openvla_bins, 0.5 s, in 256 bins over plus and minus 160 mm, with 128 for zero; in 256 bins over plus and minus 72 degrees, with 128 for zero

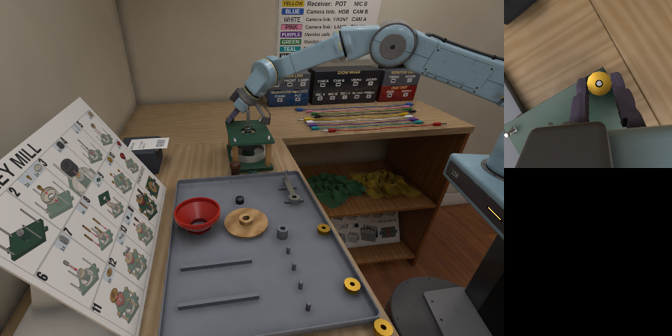R -72 -160 935, -61 61 50, 19 -49 85, 26. Camera 451, 0 -86 -50

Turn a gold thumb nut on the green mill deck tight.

128 128 128 128 127 128 130
